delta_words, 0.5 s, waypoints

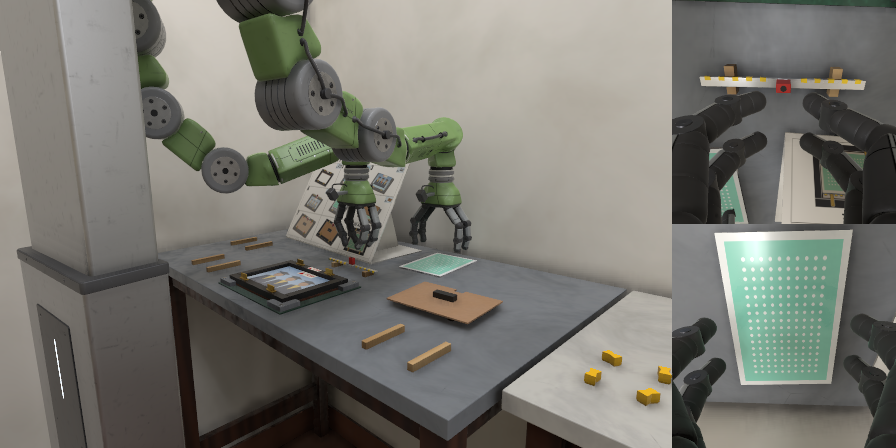R 249 257 1045, -1 100 -1, -71 0 71, 101, tips 18 -59 146, 18 59 147, -18 58 147, -18 -59 147. L 45 247 1029, -1 100 0, -66 -1 75, 27, tips 18 21 146, 18 -22 147, -18 -22 146, -18 22 147. Base. Camera 1167, 0 19 98, 100 2 0

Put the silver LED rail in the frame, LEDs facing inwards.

R down 42 away 2 tipaway 0 open 1t500500500i500500500m500500500r500500500 L right 1 down 34 tipaway 0 open 1t500501501i500500500m500500500r500500500 B500500500
